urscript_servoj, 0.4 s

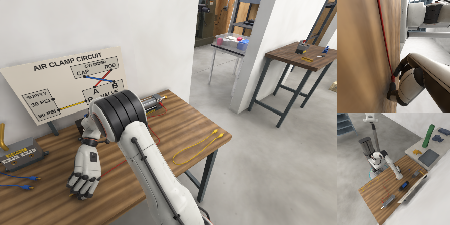R joints -6 40 93 -101 -119 8, 486 237 886, -9 78 -62, -99 -11 1, 10, tips 24 44 154, 25 89 157, 9 61 105, -14 58 94, -30 55 84. Torso joints 480. Base. Camera 12 107 1558, 63 -45 -63, -58 -81 0
servoj([-0.1108, 0.6953, 1.6261, -1.7586, -2.0723, 0.1332])
rq_move(236)
set_thumb([0.024, 0.044, 0.154])
set_index([0.025, 0.089, 0.157])
set_middle([0.009, 0.061, 0.105])
set_ring([-0.014, 0.058, 0.094])
set_little([-0.030, 0.055, 0.084])
set_torso([0.480])
set_base([0.000, 0.000, 0.0000])

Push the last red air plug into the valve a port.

servoj([-0.1115, 0.6973, 1.6260, -1.7588, -2.0712, 0.1323])
rq_move(253)
set_thumb([0.025, 0.049, 0.154])
set_index([0.026, 0.081, 0.156])
set_little([-0.030, 0.056, 0.085])
set_base([0.000, 0.000, 0.0002])
